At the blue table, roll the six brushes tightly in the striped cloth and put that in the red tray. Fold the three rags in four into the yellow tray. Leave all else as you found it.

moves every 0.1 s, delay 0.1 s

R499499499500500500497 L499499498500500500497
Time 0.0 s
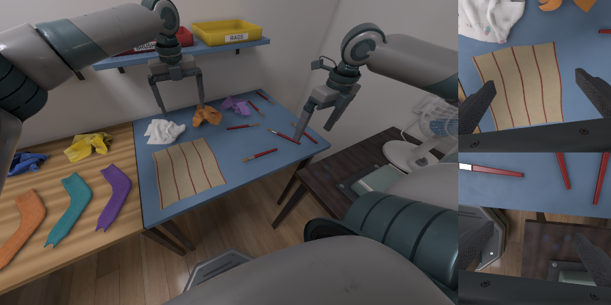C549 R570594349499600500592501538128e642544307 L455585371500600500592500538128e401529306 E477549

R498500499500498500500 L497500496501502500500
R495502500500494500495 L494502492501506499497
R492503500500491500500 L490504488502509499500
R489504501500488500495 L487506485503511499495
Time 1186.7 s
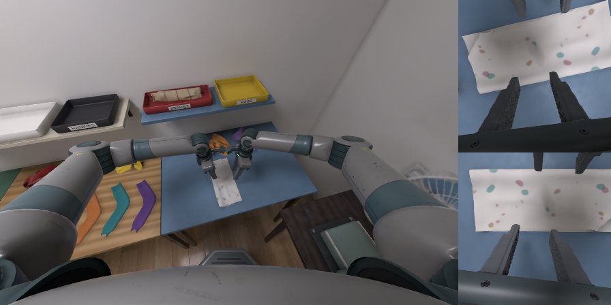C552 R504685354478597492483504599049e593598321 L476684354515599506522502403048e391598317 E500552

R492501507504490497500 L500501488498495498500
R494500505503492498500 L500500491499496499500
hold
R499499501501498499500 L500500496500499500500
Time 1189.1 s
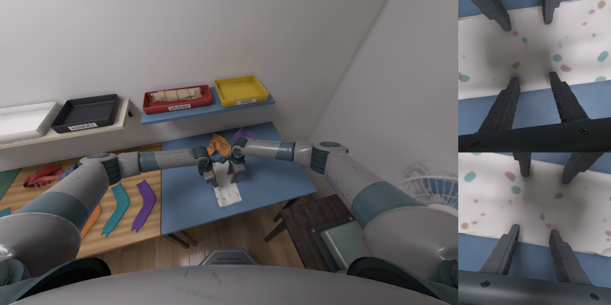C552 R500701357484598494470501595049e580605322 L477701350516599505529500404048e393608312 E500552

hold
R501502498500501500496 L500500499500500500496
R501501498500501500490e499499501 L501499498500500500490
R501501497e499499501
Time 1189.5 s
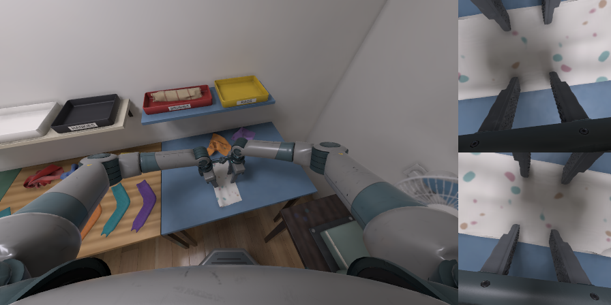C552 R500701357484598495471500596046e580605322 L477702350516599505529500404044e393608312 E500552

R502501496500500500496e500499501 L501499497500500500496
hold
R502501496499500500494 L501499497500500500495
hold
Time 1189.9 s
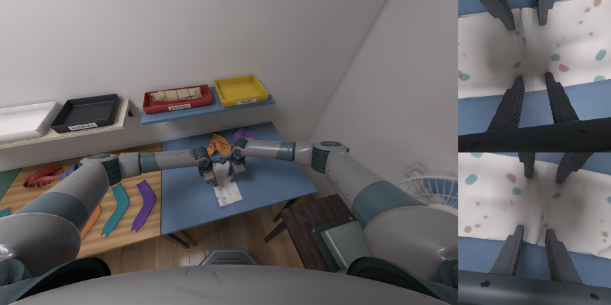C552 R500701357483598495471500596035e581604322 L477702350516599505529500404034e393608312 E500552

R501501496500500500495 L501499497500500500495
R501501496500500500500
R502501496500500500495 L501499497500500500495
R502501496
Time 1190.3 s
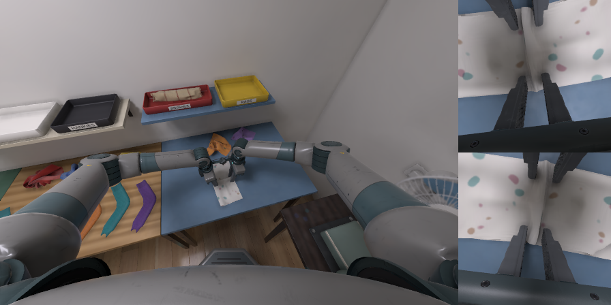C552 R500701356483598495471500596024e581604322 L477702349516599505529500404024e393608312 E500552

R502501496499500500495 L501498497500500500495
hold
R501500497500500500493 L500499498500500500493
R501500496500500500493 L500499498500500500493
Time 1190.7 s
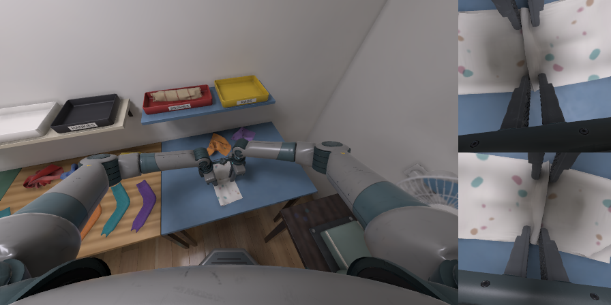C552 R500701356483598495471500596015e581605322 L477701348516599505529500404014e393608312 E500552

R501500496500500500495 L501499497500500500495
R501500497500500500495
hold
hold
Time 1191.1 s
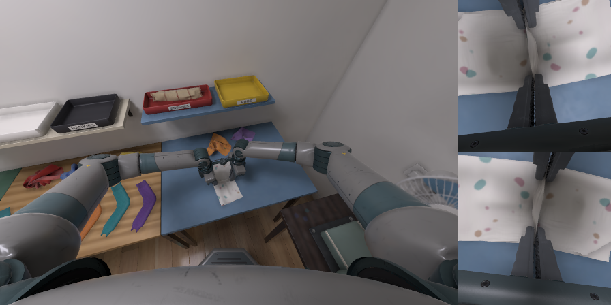C552 R500701355483598495471500596004e582605322 L477701348516599505529500404003e392608312 E500552

hold
hold
R501496498500500499490 L500494499
R502491498 L500489499
R501484499 L500483500
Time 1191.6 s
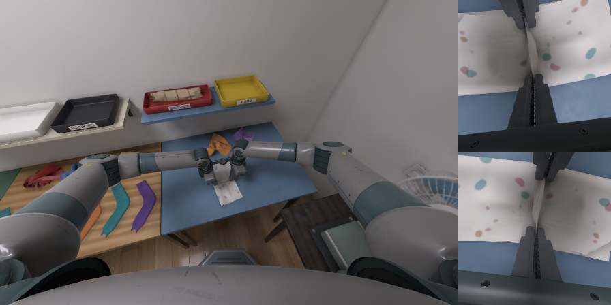C552 R500701355483598495471500596004e582605322 L477700348516599505529500404003e392608311 E500552

R501479499 L500479499
R501472500 L500473499e495485507
R501466499 L500467499
R501460499 L500461499
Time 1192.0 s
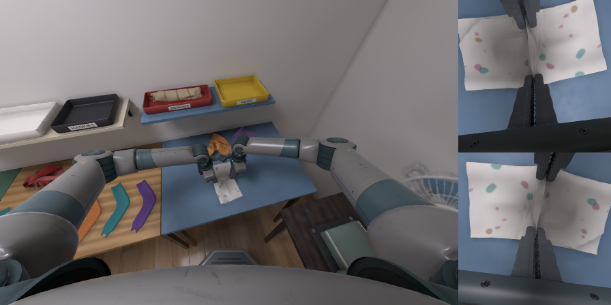C552 R501693355484599495471500596004e584601323 L477692348517599505529500404003e391605313 E500552

R501456499 L500456500
R501455500 L501454499
R502453501 L501453500
R503454502e506474509 L502454502
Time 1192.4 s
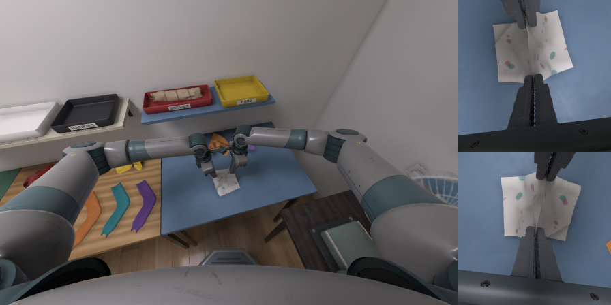C552 R501677355483599495471500596004e588594325 L478677348517598505529500404003e388598315 E500552

R504456503e506474508 L503456503500501500500
R506458504501501500500e508476506 L505458504501501501500
R507461505502501501500e511479503 L507460505503501501500
R509463506504501501500 L509463507505500502500
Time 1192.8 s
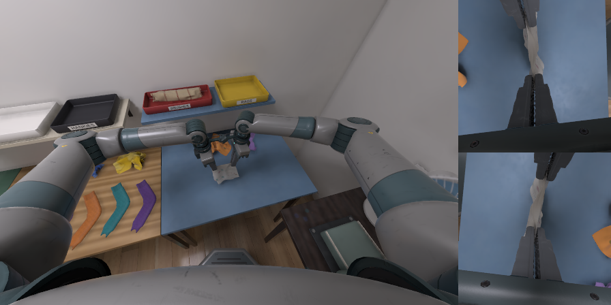C552 R502661356483599496471499596004e591585328 L479661349516598506528501404003e387590319 E500552

R511466507506500502500 L510466508506500502500
R511471507506500502500 L510471508506500502500
R509477506505500502500 L509477506505501502500
R505486504 L505486503
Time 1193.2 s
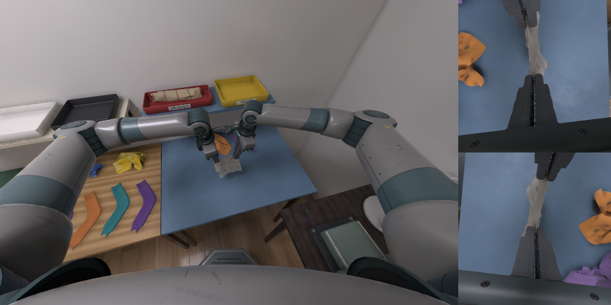C552 R505650359481598503472492596004e597578328 L482650353514598512528508404003e390584323 E500552

R502493501502500500500
R500498500
hold
hold
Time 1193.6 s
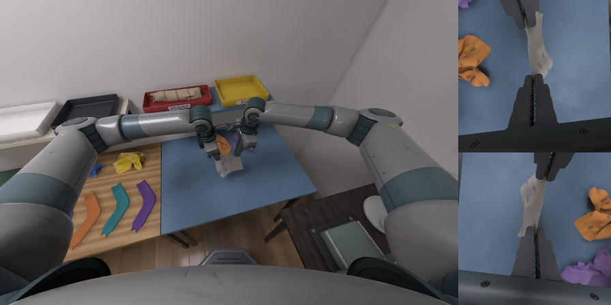C552 R506648360480598505472490595004e598576327 L483647353513598514527510404003e391582324 E500552

L500499499
hold
hold
hold
